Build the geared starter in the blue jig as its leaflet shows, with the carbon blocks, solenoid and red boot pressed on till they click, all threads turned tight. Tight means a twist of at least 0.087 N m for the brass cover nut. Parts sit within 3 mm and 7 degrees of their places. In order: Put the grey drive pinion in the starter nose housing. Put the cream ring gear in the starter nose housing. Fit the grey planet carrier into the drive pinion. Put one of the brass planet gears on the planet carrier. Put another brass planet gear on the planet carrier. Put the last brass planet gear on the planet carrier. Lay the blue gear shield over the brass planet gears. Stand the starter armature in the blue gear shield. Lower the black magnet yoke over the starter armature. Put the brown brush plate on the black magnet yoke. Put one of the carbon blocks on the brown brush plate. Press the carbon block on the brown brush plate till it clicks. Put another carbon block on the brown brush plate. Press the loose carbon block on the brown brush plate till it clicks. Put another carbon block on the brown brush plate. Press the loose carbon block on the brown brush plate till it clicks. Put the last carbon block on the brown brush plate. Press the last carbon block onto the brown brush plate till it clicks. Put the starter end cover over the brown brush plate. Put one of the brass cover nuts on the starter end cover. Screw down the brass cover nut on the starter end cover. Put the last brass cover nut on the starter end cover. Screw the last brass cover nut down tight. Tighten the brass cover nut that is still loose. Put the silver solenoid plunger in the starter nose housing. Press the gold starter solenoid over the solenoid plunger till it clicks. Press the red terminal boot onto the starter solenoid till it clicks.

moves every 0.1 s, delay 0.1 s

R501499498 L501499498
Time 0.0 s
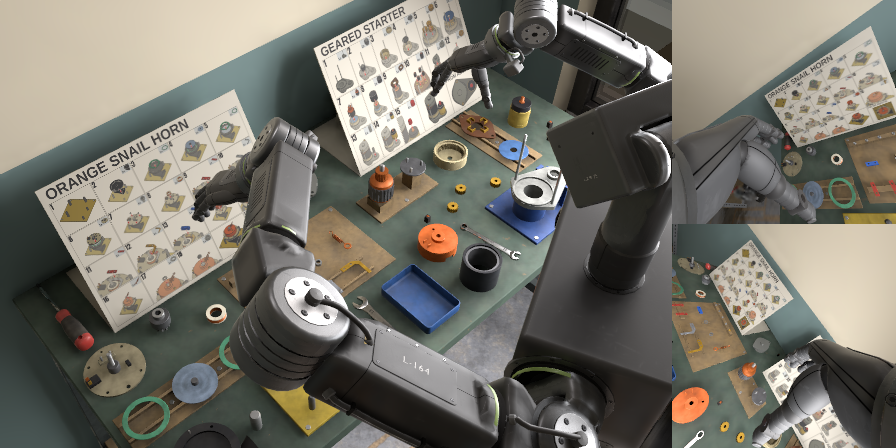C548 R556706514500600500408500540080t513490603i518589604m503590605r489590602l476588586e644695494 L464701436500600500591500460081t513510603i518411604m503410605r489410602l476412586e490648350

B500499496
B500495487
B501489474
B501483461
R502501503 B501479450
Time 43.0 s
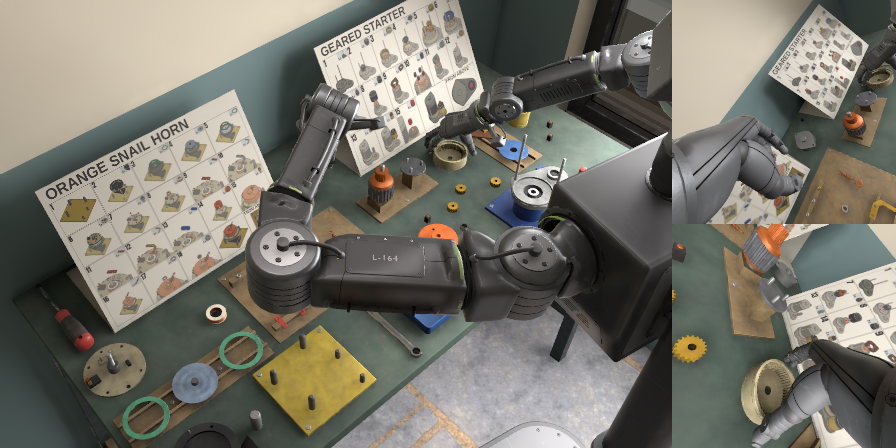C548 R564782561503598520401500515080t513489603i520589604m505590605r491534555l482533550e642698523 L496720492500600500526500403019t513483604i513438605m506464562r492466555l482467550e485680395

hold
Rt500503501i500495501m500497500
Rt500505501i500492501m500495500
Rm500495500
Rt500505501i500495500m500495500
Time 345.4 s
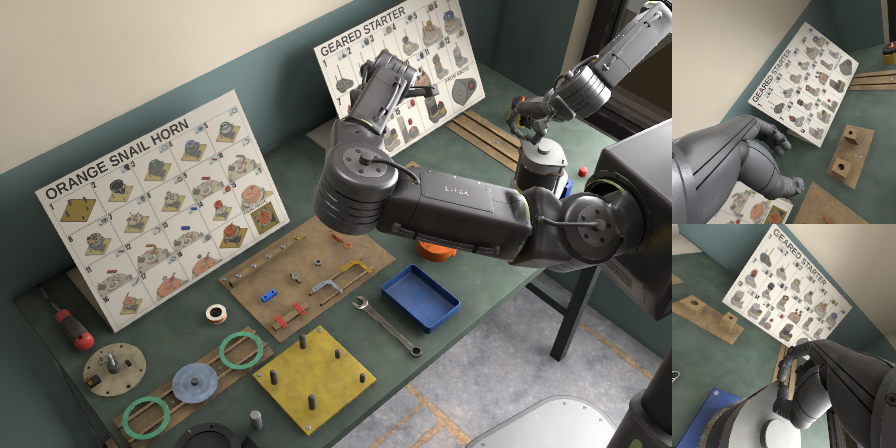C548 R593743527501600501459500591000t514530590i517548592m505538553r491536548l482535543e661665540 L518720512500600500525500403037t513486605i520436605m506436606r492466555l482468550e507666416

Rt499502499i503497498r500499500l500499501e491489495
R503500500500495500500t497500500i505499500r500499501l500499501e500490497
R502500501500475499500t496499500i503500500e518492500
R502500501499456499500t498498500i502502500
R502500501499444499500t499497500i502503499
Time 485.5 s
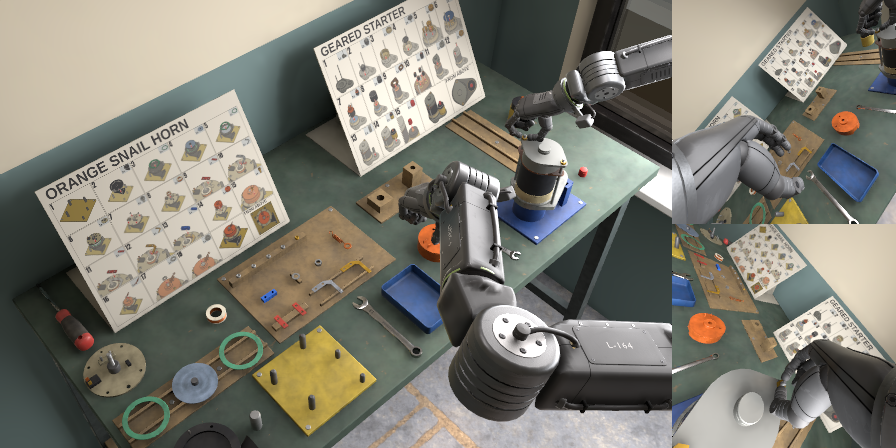C548 R593744528495600504406494533001t515529591i516549592m506536563r492534555l482533550e687673510 L537720448500600500544500410037t513486605i520436605m506436606r492466555l482468550e545666351

Rt500500499i500496498
Rt501511493i502488492m500500498r500501498l500501498
Rt504521486i505481484m500500497r500500497l500500498
Rt504524483i505479482l501500498
Rm500500497r500500498l501500498
Rt504525482i505477481m500500497r500500498
Rr500500498l500500498
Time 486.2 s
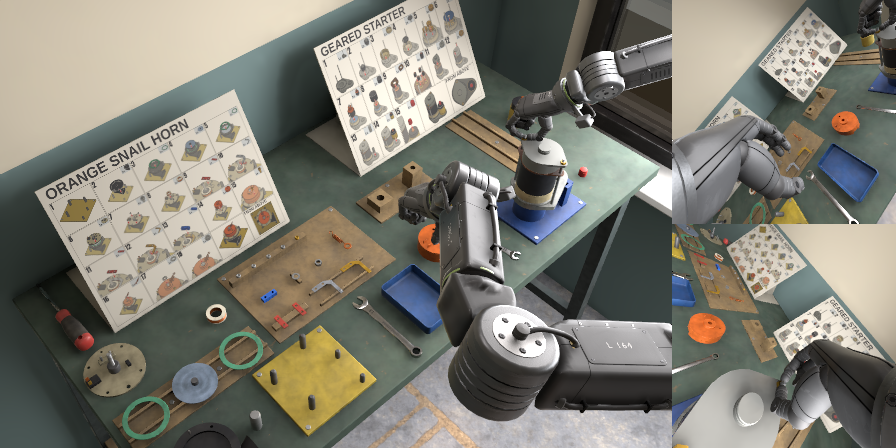C548 R593744528495600504406494533000t514530590i516548592m506536559r492534552l483533547e687673510 L537720448500600500544500410037t513486605i520436605m506436606r492466555l482468550e545666351

Rm500500497r500500498l500500498
hold
Ri506476479m500500497r500500498l500500498
R501500499500501500500
R501500499500507500500e499505501
R501500499500515500500t504523483i505477481m500501498r500501498l500501499
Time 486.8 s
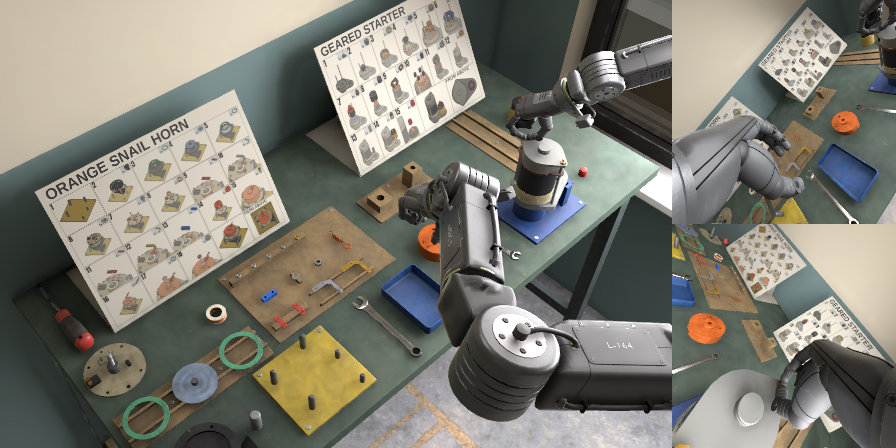C548 R593743528495600504406494535000t514530590i515548592m506536554r492533549l482533544e687674510 L537720448500600500544500410037t513486605i520436605m506436606r492466555l482468550e545666351

R502500499500522501500t504519487i505480485
R502500499501524501500t505521485i505479483
R502500500501518501500t505523482i505477480m500501499r500501499l500501499
R501500500t506524481i506476479m500501500
hold
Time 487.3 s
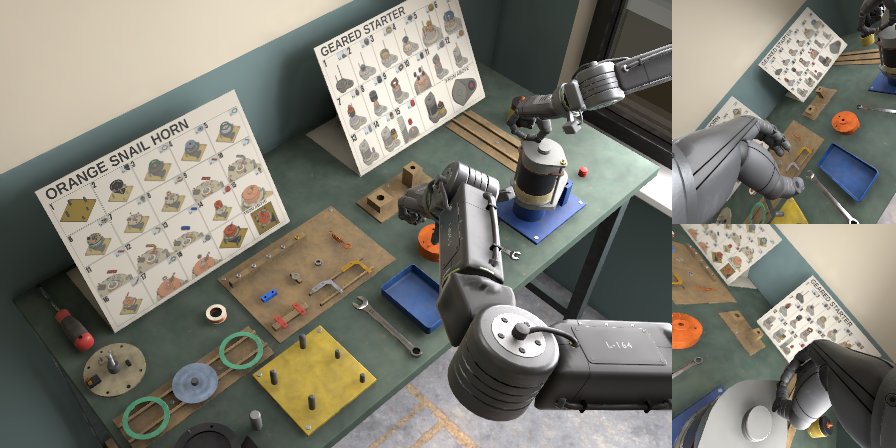C548 R593743528496600506419493558000t513530590i516548592m506538552r492535547l482535543e685675510 L537720447500600500544500410037t513486605i520436605m506436606r492466555l482468550e545666351

Rr499501500
hold
hold
R501500500500511500500
R501500500500522500500
R501500499500530500500
